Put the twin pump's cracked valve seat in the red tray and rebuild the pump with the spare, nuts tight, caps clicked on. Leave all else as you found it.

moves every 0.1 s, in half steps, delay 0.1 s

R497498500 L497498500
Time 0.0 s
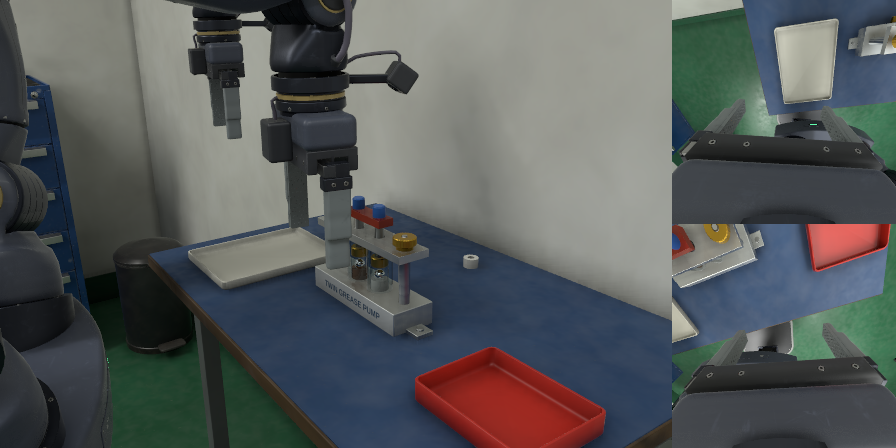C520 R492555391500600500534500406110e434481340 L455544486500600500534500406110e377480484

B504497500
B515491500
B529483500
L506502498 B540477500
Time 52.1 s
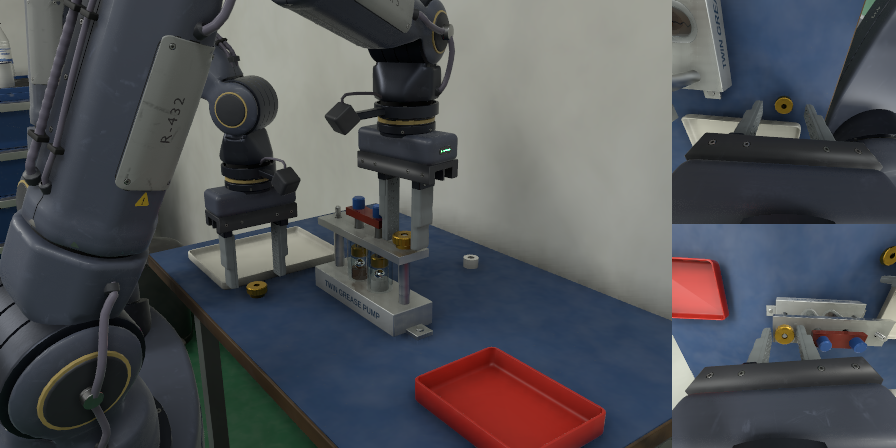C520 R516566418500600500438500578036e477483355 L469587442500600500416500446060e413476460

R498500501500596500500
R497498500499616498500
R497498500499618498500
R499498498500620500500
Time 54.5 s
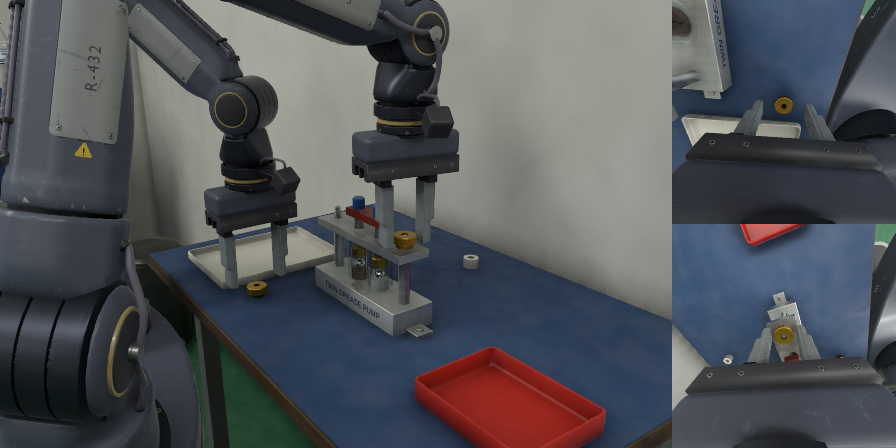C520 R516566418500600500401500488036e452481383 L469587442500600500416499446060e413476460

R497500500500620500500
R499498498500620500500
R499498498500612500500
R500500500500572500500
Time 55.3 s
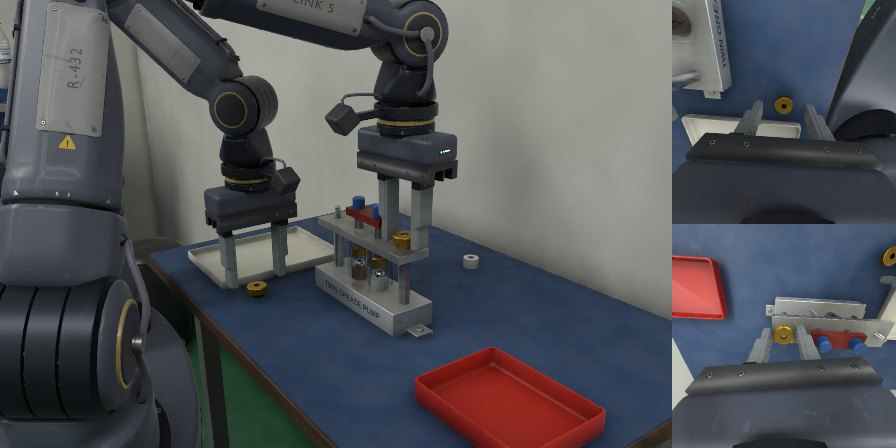C520 R516566418500600500435500576036e445486395 L469587442500600500416499446060e413476460

hold
hold
hold
hold
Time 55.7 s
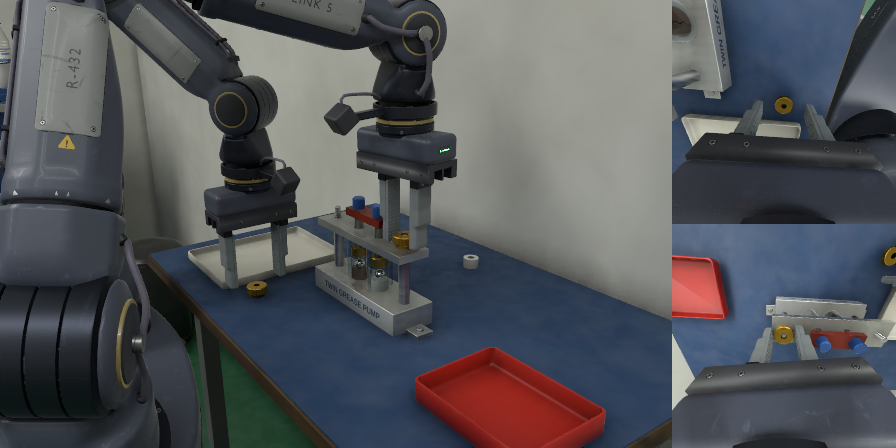C520 R516566418500600500435500576027e445486395 L469587442500600500416499446060e413476460

hold
R497500500500492500500
R496500498500450500500
R496500498501404502500
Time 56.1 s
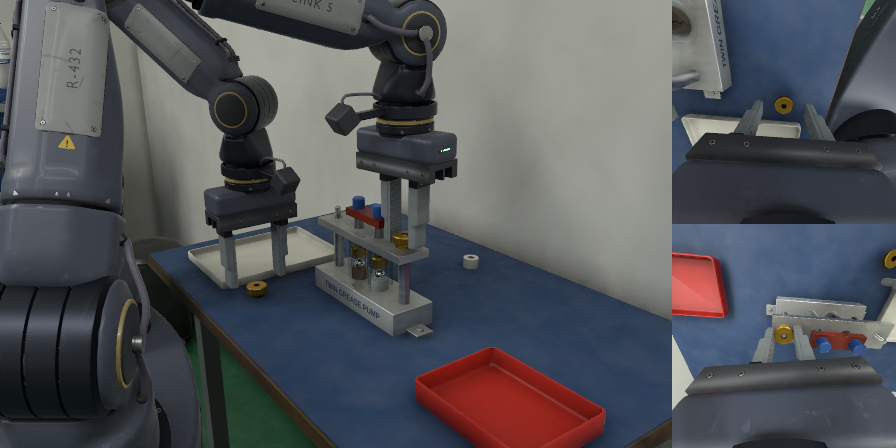C520 R516566418500600500425501566027e445485393 L469587442500600500416499446060e413476460

R496500498500382500500
R498500497500378500500
R498500497500380500500
R498498497500378500500
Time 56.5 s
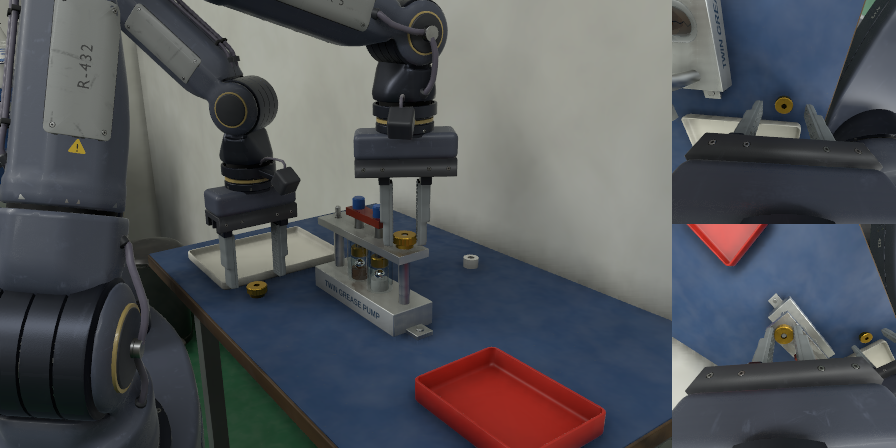C520 R516566418501600500401501483027e452481382 L469587442500600500416499446060e413476460

R498498497498382501500
R498498497498380501500
R498498497500378500500e525498470
R498498497500380500500
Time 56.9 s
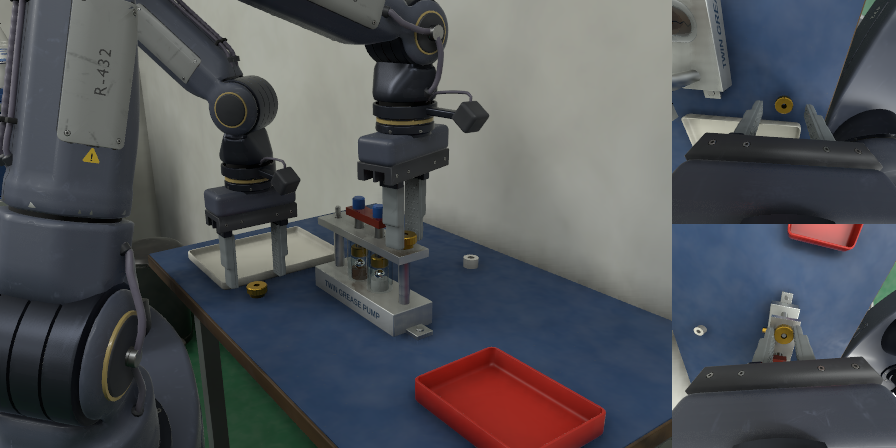C520 R516566418500600500451501413027e457479374 L469587442500600500416499446060e413476460

R498498497498380501500
R499498498498382501500
R499498498500378500500
R499498498500380500500
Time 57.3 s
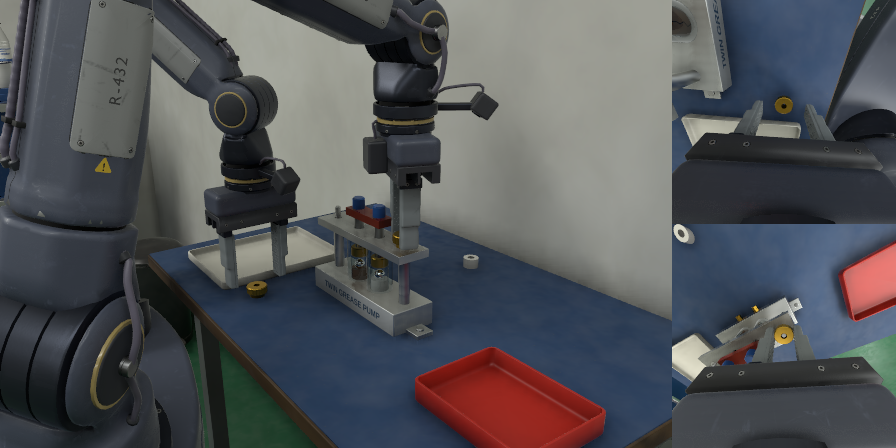C520 R516566418500600500538500408027e463479368 L469587442500600500416500446060e413476460

R499498498500382500500
R499498498500382500500
R499498498499382498500e513502488
R499498498499380498500
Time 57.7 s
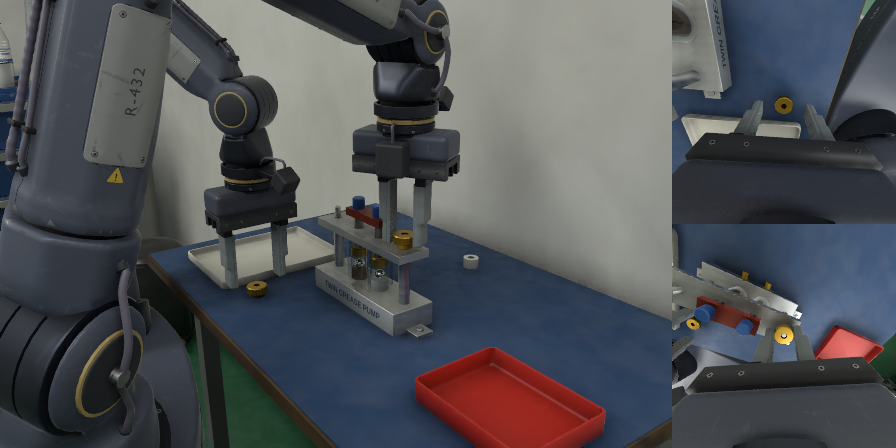C520 R516566418500600500596500471027e467480364 L469587442500600500416500446060e413476460

R499498498500378500500
R499498498500380500500
R499498498499380498500
R499498498500382500500
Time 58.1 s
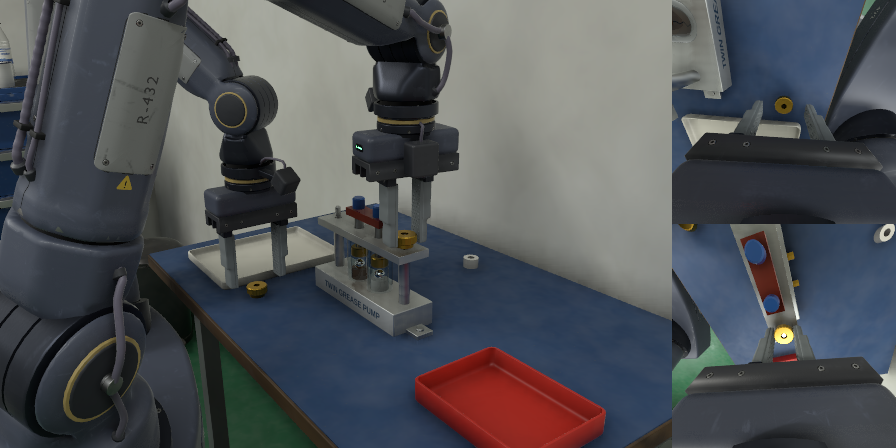C520 R516566418500600500582500557027e471481360 L469587442500600500416499446060e413476460

R499498498500380500500
R499498498502382499500
R499498498500380500500e510504490
R499498498500378500500
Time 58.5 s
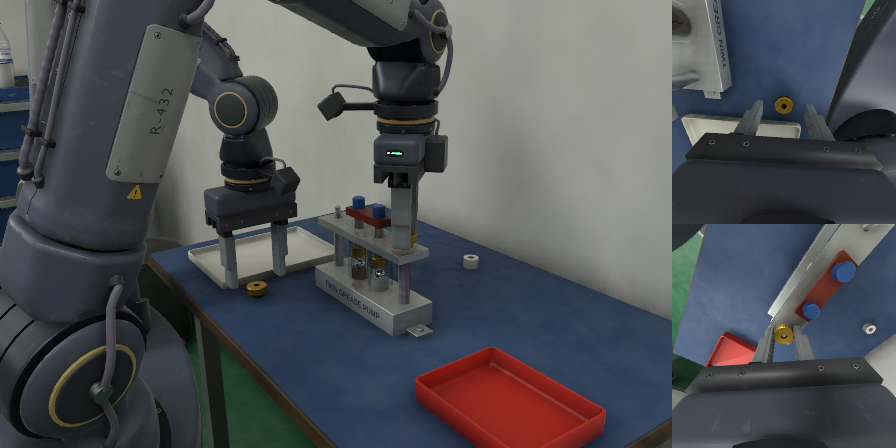C520 R516566418500600500507500600027e474482357 L469587442500600500416499446060e413476460

R499498498500380500500
R499498498500386500500
R499498498500428500500
hold
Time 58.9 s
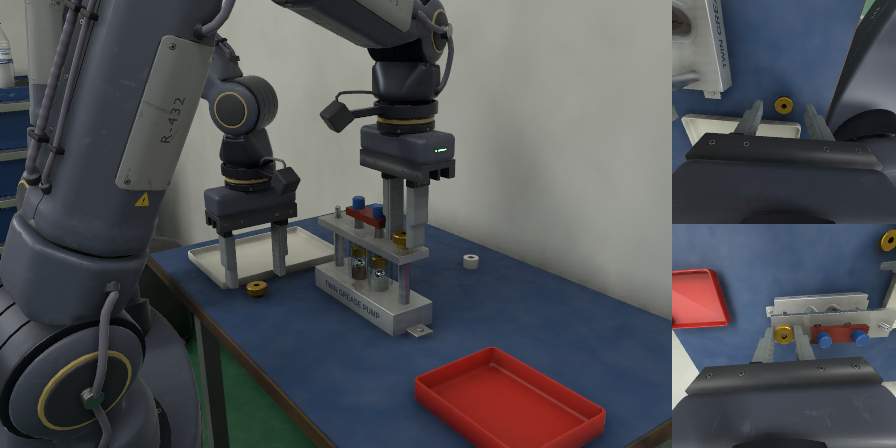C520 R516566418500600500437500578027e477484355 L469587442500600500416499446060e413476460

R499498498500496500500
hold
hold
R499498498500502500510
R499498498500502500509
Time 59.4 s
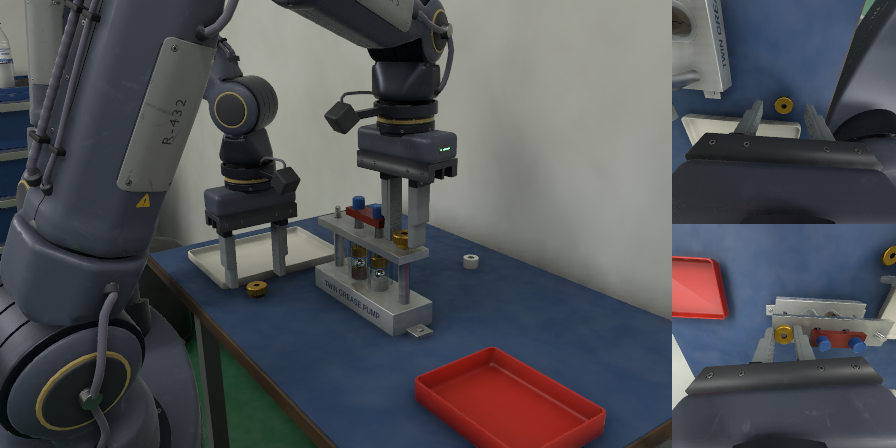C520 R516566418500600500436500576027e477484355 L469587442500600500416499446060e413476460

hold
hold
R497500500500508500500
R497500500500550500500
